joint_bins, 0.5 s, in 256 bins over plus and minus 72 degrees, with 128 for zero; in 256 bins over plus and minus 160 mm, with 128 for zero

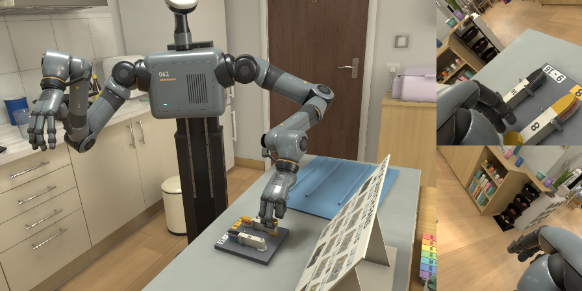R joints 19 38 9 138 41 -115 29, 480 -301 325, 0 1 -100, 100 0 0, 96, tips 17 -13 122, 29 106 123, 6 107 125, -18 107 121. L joints 0 67 -23 120 53 -47 9, 506 290 65, 0 1 -100, -87 49 0, 40, tips 17 -18 123, 26 -75 125, 6 -75 124, -13 -40 66. Torso joints 706. Base. Camera 1338 241 596, -93 -10 -34, -8 99 -7

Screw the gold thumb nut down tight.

128 128 128 128 128 128 128 255 128 128 128 128 128 128 128 128 128 128 128 128 125 97 125 131 60 86 205 106 128 128 128 128 128 128 128 128 128 128 128 128 128 128 128 128
